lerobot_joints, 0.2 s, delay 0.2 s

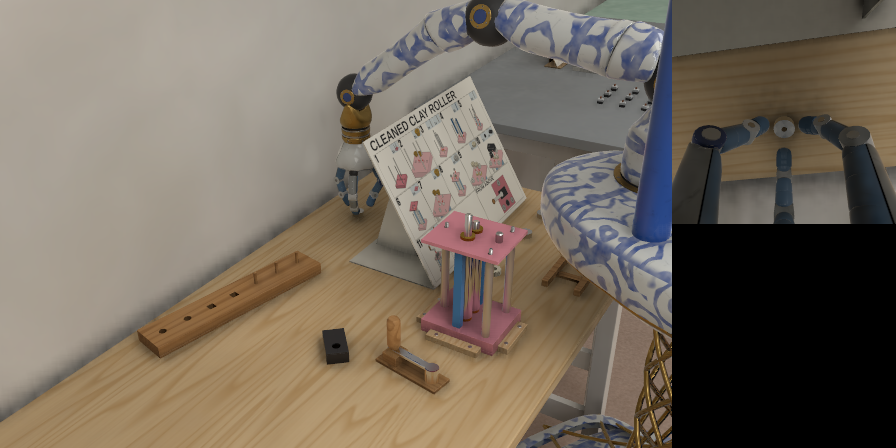R joints -22 76 17 54 -20 53 -45, 590 302 33, -1 1 -100, 12 99 1, 37, tips 0 -27 146, 23 13 146, -23 13 146. Torso joints 585. Base. Camera -722 923 785, 80 -35 -48, -42 -91 -5
{"j1.pos": -21.7, "j2.pos": 76.1, "j3.pos": 17.1, "j4.pos": 53.6, "j5.pos": -20.2, "j6.pos": 52.7, "j7.pos": -44.6, "grip.pos": 26, "thumb_x.pos": 0.0, "thumb_y.pos": -26.7, "thumb_z.pos": 146.3, "index_x.pos": 23.1, "index_y.pos": 13.4, "index_z.pos": 146.2, "middle_x.pos": -22.7, "middle_y.pos": 13.2, "middle_z.pos": 146.4, "t1.pos": 585.4, "forward.pos": 0.0, "left.pos": 0.0, "turn_left.pos": 0.0}

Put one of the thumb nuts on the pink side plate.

{"j1.pos": -22.0, "j2.pos": 78.3, "j3.pos": 16.9, "j4.pos": 51.9, "j5.pos": -20.3, "j6.pos": 51.9, "j7.pos": -44.8, "grip.pos": 26, "thumb_x.pos": 0.0, "thumb_y.pos": -26.7, "thumb_z.pos": 146.3, "index_x.pos": 23.2, "index_y.pos": 13.4, "index_z.pos": 146.1, "middle_x.pos": -21.9, "middle_y.pos": 12.9, "middle_z.pos": 146.4, "t1.pos": 585.5, "forward.pos": 0.2, "left.pos": 0.0, "turn_left.pos": 0.0}
